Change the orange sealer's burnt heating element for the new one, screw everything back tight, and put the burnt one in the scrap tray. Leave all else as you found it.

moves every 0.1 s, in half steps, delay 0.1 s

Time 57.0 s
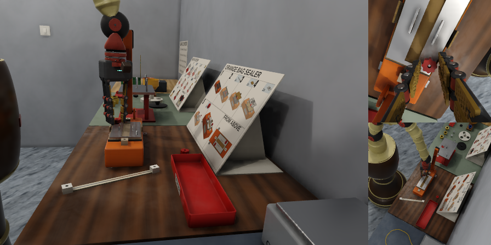C516 R450550449500600500409500458031e406386437

R498498499498610499500
R498498499500608500500
R498498499500608500500
R498496499500608500500
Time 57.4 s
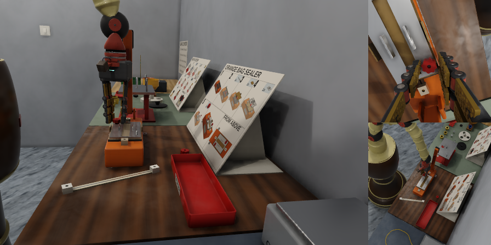C516 R450550449500600500407500537031e406386437

R498496499500608500500
R498496499500610500500
R498498499500610500500
R498498499500608500500
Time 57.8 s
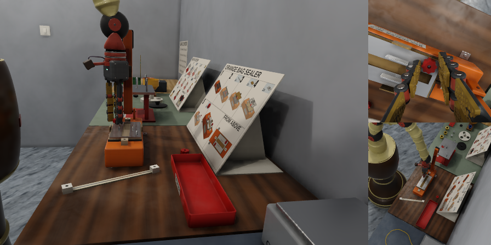C516 R450550449500600500464500593031e406386437

R498498499500608500500
R500496500500608500500
R498496499500608500500
R498496499500610500500
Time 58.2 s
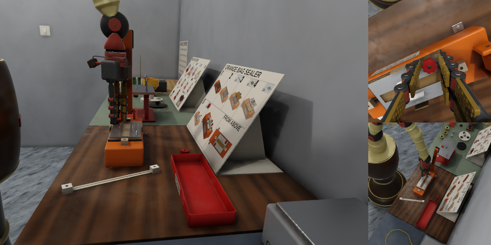C516 R450550449500600500543500590031e406386437

R498498499500610500500
R498498499500608500500
R498498499500600500500
R498496499500564500500
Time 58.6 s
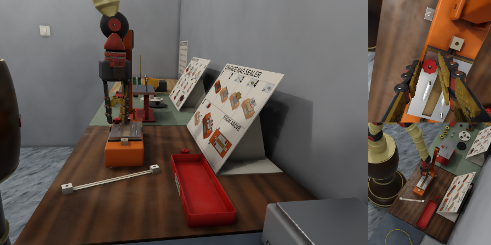C516 R450550449500600500595500532031e406386437

hold
hold
R498498499500500500487
hold
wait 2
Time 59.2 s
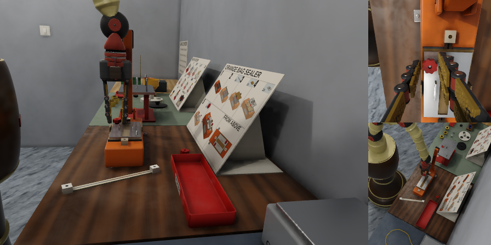C516 R450550449500600500598500522031e406386437

hold
hold
hold
hold
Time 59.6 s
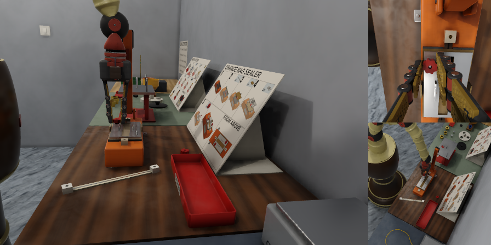C516 R450550449500600500598500522024e406386437

R498496499500492500494
R498496499500454500500
R498496499500414500500
R500496500500396500500
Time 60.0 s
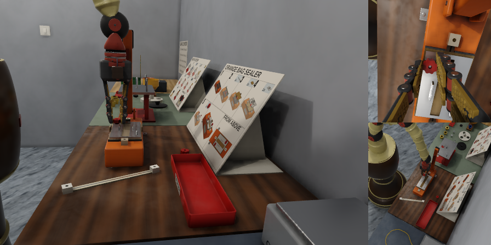C516 R450550449500600500590500544023e406386438

R500496500500392500500
R500496500500390500500
R500496500502390501500
R500496500502392501500
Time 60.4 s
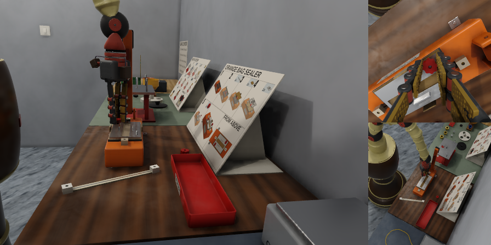C516 R450550449500600500529500596023e406386438

R499496502500392500500
R499496502501392498500
R499496502503392499500
R497496501502390501500
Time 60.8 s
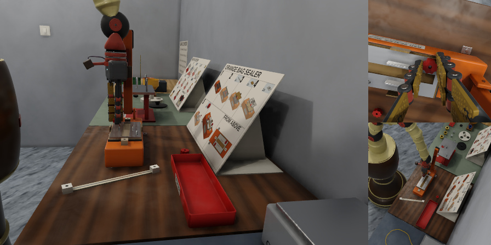C516 R450550449500600500442500582023e406386438

R497496501502390501500
R497496501502392501500
R497496501502392501500
R497496501502390501500
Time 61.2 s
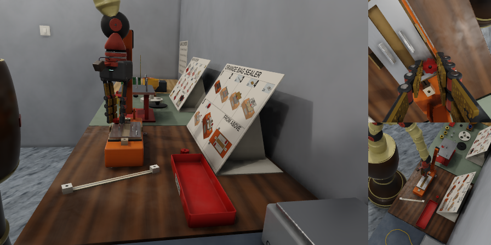C516 R450550449500600500401500513023e406386438

R496496500502390501500
R496496500502392501500
R496496500500392500500
R496496500500392500500
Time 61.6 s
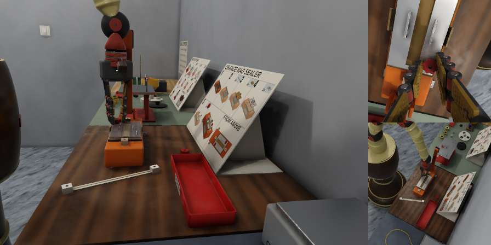C516 R450550449500600500423500437023e406386438

R496496500502392501500
R496496500502390501500
R496496499500398500500
R496496499500436500500
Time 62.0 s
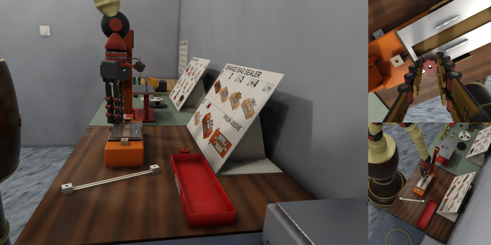C516 R450550449500600500491500400023e406386438

hold
R496496499
R496496499500500500500
R496496499500500500515
R496496499500500500508
hold
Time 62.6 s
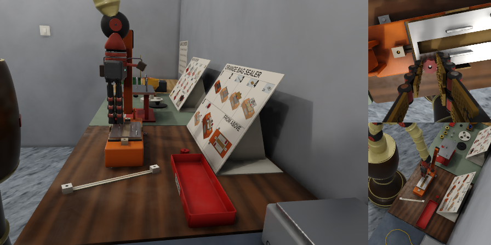C516 R450550449500600500502500400023e406386438

hold
hold
hold
R500498500500508500500
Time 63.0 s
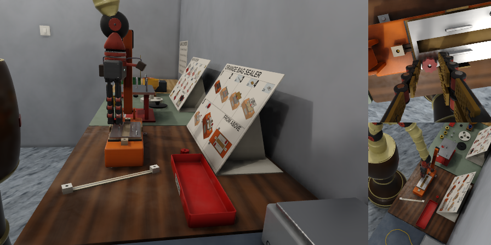C516 R450550449500600500502500400032e406386437

R498498499500546500500
R498496499500586500500
R498496499500606500500
R498496499500610500500
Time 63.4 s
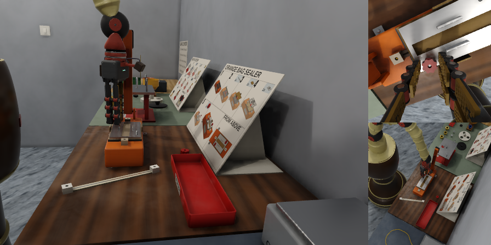C516 R450550449500600500459500409032e406386437

R498498499500608500500
R498498499498608499500
R498498499498608499500
R498496499500608500500
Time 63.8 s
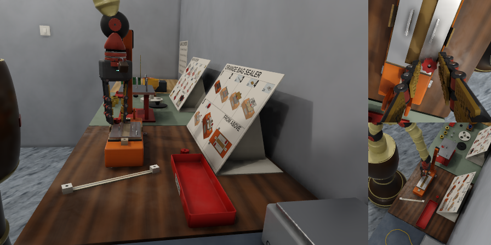C516 R450550449500600500406500467032e406386438

R498496499500610500500
R498496499500610500500
R498498499500608500500
R499498497500608500500
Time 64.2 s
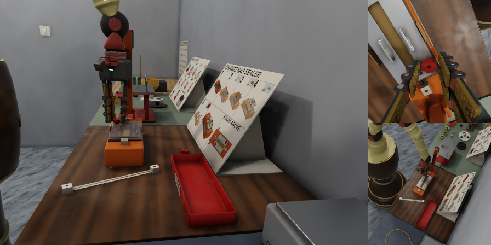C516 R450550449500600500412500547032e406386437

R501496498500608500500
R500496500500610500500
R498496499500610500500
R496498499500608500500
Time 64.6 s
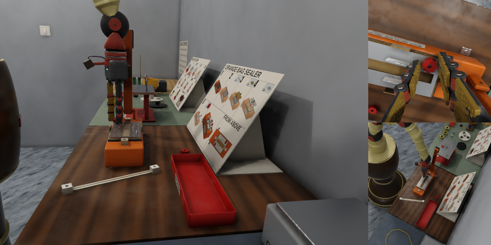C516 R450550449500600500474500597032e406386437

R498498499500608500500
R498498499499608502500
R498496499499608502500
R498496499500610500500
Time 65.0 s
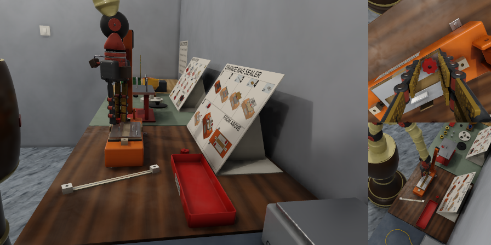C516 R450550449500600500552500585032e406386437

R498496499498610499500
R498498499498600499500
R498498499500562500500
R498498499500522500500
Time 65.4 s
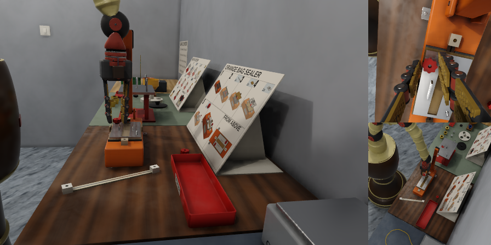C516 R450550449500600500596500526032e406386437

R498496499500504500500
R497496501500500500486
hold
hold
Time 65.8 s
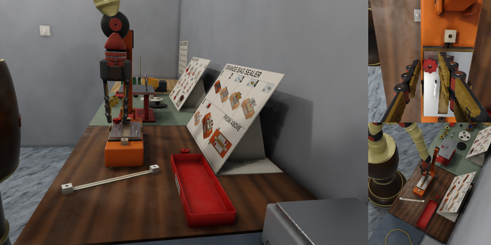C516 R450550449499600500598501522032e406386438

hold
hold
hold
hold
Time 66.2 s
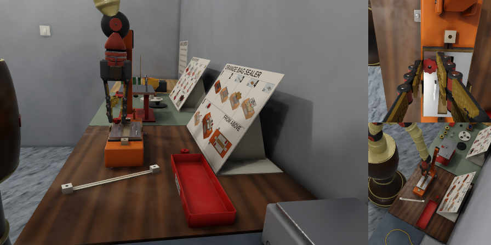C516 R450550449499600500597501522024e406386438

hold
R498498499501492498500
R498498499501454498500
R498498499500414500500
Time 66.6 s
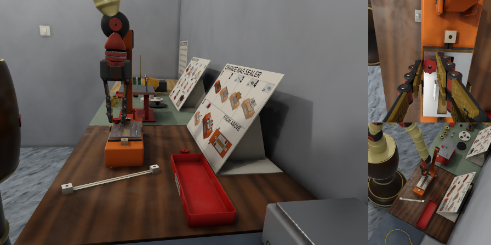C516 R450550449500600500597500524024e406386438

R498496499500396500500
R498498499502392501500
R498496499502392501500
R500496500500392500500
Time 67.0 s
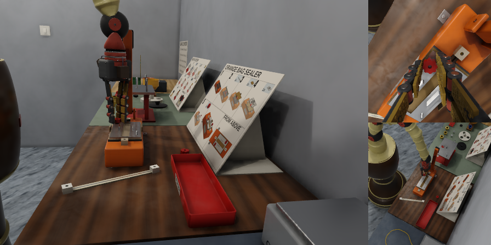C516 R450550449500600500548500587024e406386437

R500496500500390500500
R500496500500390500500
R497496501500392500500
R497498501503392499500
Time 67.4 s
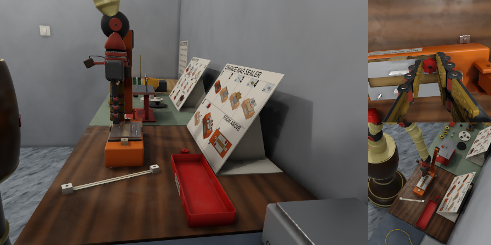C516 R450549449500600500469500595024e406386438

R497496501502390501500
R497496501500390500500
R497496501500392500500
R497496501502392501500
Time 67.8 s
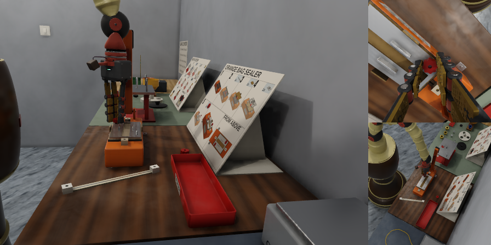C516 R450549449500600500414500551024e406386437

R497496501502392501500
R497496501502392501500
R496496500502390501500
R496496500500390500500
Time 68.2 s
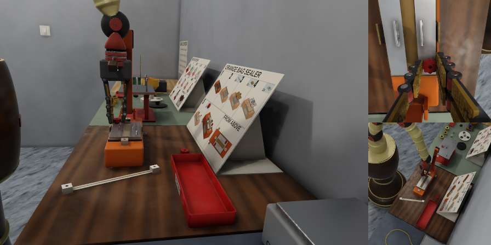C516 R450549449500600500407500463024e406386437

R496496500500392500500
R496496500502392501500
R496496499502392501500
R496496499502398501500
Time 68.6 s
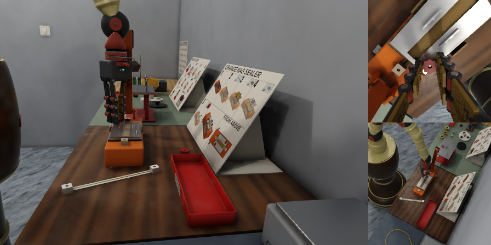C516 R450549449500600500463500407023e405386437

R496496499500436500500
R496496499500478500500
hold
R496496499500500500500
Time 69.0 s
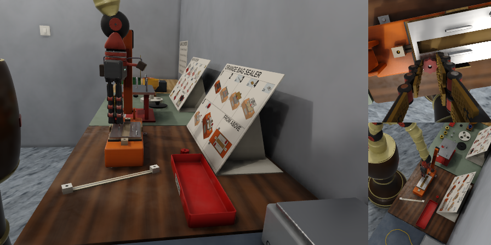C516 R450549449500600500502500400023e405386437

R496496499500500500514
R496496499500500500508
hold
hold
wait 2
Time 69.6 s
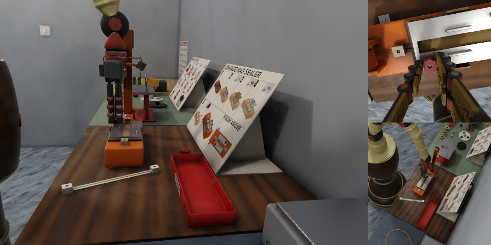C516 R450549449500600500502500400029e405386437

R500498500500508500500
R500498500500546500500
R500498500500586500500
R498498499500606500500
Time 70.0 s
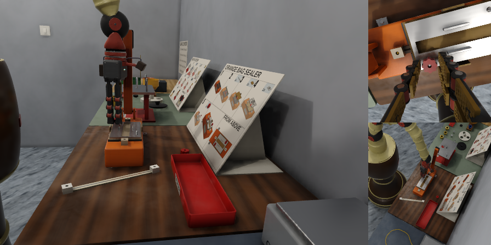C516 R450549449500600500479500402032e405386437

R498496499500610500500
R498496499500610500500
R498496499498608499500
R498498499498608499500
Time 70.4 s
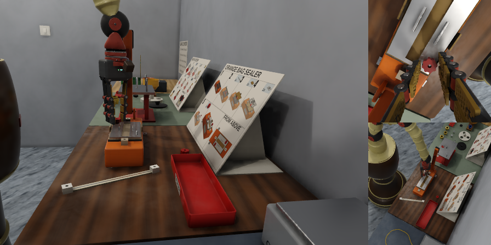C516 R450549449500600500420500441032e405386437

R498498499500608500500
R498498499500608500500
R498496499500608500500
R498496499500610500500
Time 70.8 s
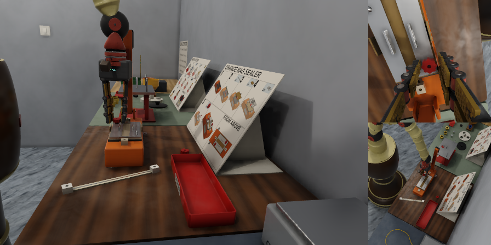C516 R450549449500600500404500527032e405386437

R498496499500610500500
R498498499500608500500
R500498500500608500500
R498496499500608500500
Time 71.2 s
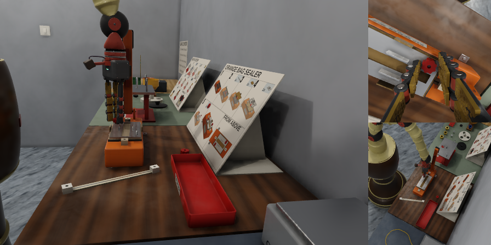C516 R450549449500600500446500584032e405386437

R498496499500608500500
R498496499499610502500
R499498497499610502500
R499498497498608499500
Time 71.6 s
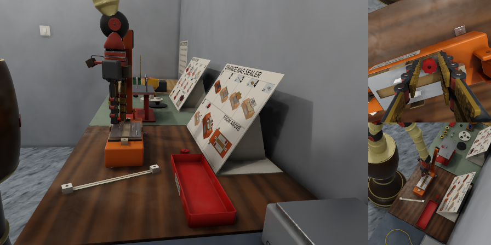C516 R450549449500600500534500594032e406386437

R498498499498608499500
R497496501500608500500
R498496499500602500500
R498496499500564500500
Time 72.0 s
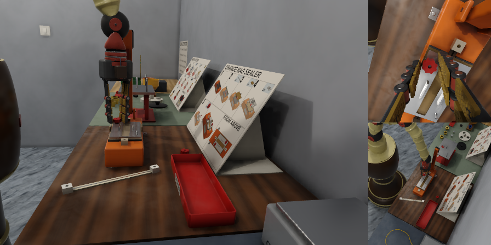C516 R450549449500600500592500540032e406386437

hold
R498498499501502498500
R498498499501500498486
R498496499500500500500
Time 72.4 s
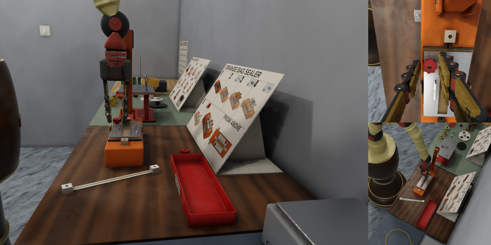C516 R450549449500600500598500522032e405386437

hold
hold
R498498499
hold
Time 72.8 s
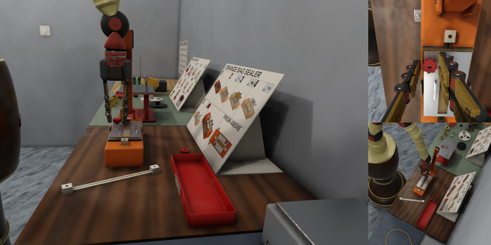C516 R450549449500600500598500522029e405386437

hold
hold
R498498499500492500500
R498498499500454500500
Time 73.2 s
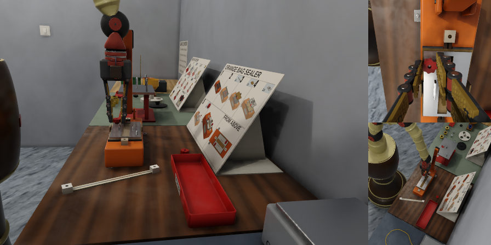C516 R450549449500600500597500523023e406386437

R498498499500414500500
R498498499500396500500
R498498499500392500500
R498498499500392500500
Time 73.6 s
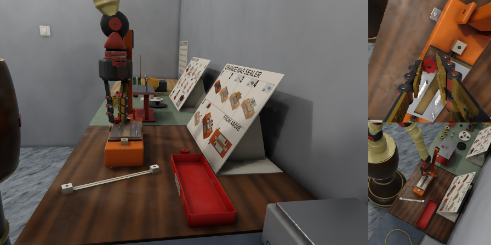C516 R450549449500600500573500569023e405386437

R498498499502392501500
R498498499502390501500
R498498499500390500500
R498498499500392500500
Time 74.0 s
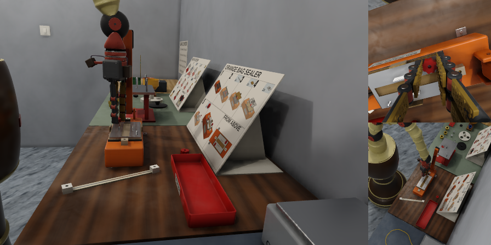C516 R450549449500600500489500599023e405386437

R498498499500392500500
R498498499500390500500
R498498499502390501500
R498498499502392501500
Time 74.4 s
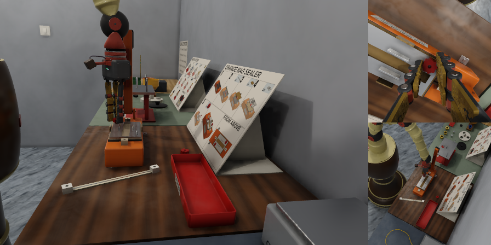C516 R450549449500600500420500560023e405386437

R497498501500392500500
R497498501500390500500
R497498501502390501500
R497498501502392501500
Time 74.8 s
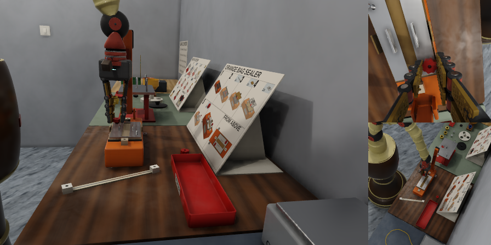C516 R450549449500600500402500482023e405386437

R497498501500392500500
R497498501500392500500
R497498501502392501500
R497498501502390501500
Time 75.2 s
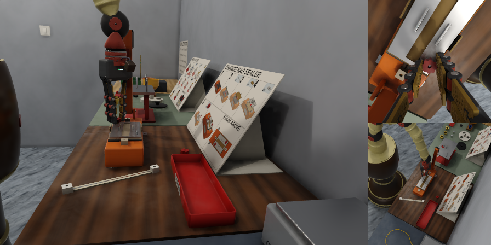C516 R450549449500600500445500416023e405386437

R497498501500398500500
R496498500500436500500
hold
hold
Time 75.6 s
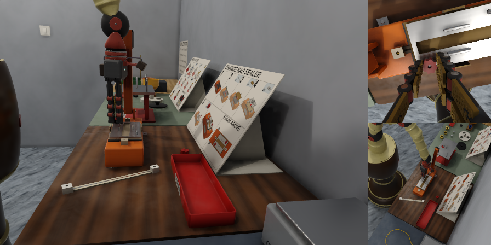C516 R450549449500600499500499400023e405386438

R496498499502500501500
hold
hold
R496498500500502500515
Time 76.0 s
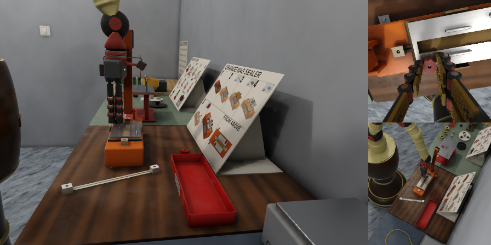C516 R450549449500600500502500400023e405386437

R497498501500502500508
hold
hold
R498496499
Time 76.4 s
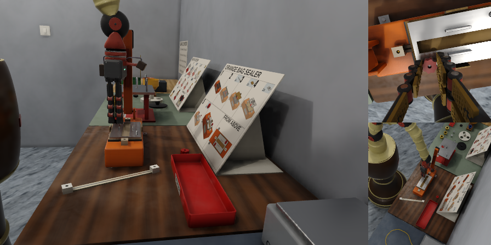C516 R450549449500600500501500400029e405386437

hold
R498496499500508500500
R498498499500544500500
R500498500500586500500
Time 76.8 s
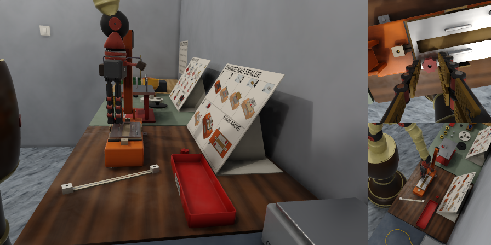C516 R450549449500600500499500400032e405386437

R500498500500606500500
R498496499500608500500
R498496499498608499500
R499496497498608499500
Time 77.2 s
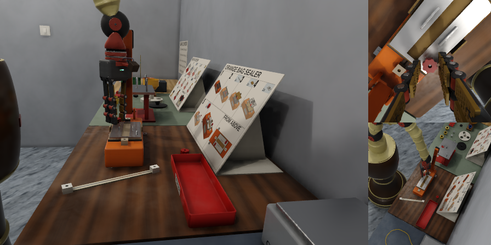C516 R450549449500600500426500432032e405386437

R498498499500608500500
R498498499500610500500
R498496499500610500500
R498496499500608500500
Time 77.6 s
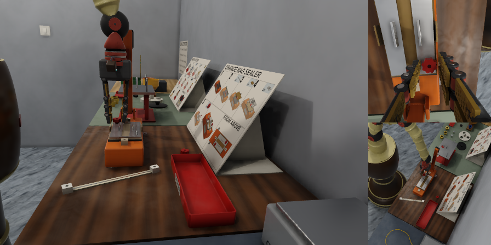C516 R450549449500600500400500508032e405386437

R498498499500608500500
R498498499498608499500
R498496499498608499500
R498496499500610500500
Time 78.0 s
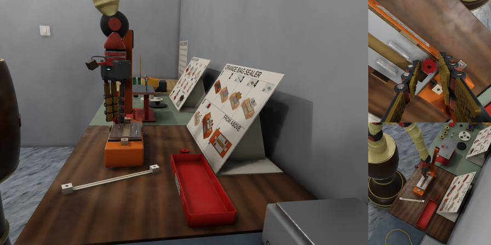C516 R450549449500600500437500578032e405386437

R498498499500610500500
R498498499500608500500
R498496499500608500500
R498496499500608500500
